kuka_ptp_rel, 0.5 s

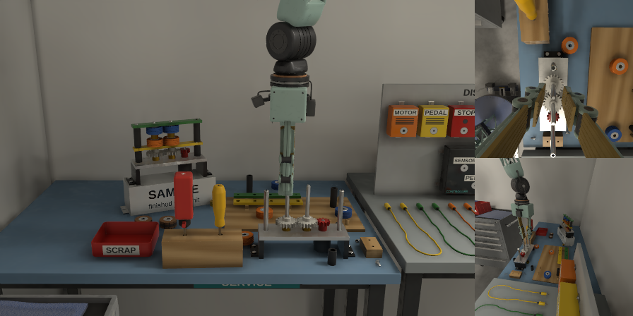R joints -15 46 115 -1 19 -38, 708 176 156, 1 0 -100, 80 -60 1, 33. Torso joints 328. Camera -236 840 563, 84 -47 -29, -49 -87 0

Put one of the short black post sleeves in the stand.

PTP_REL {A1 5.76, A2 -3.09, A3 1.65, A4 1.17, A5 1.47, A6 -21.64}
GRIP(41.5)
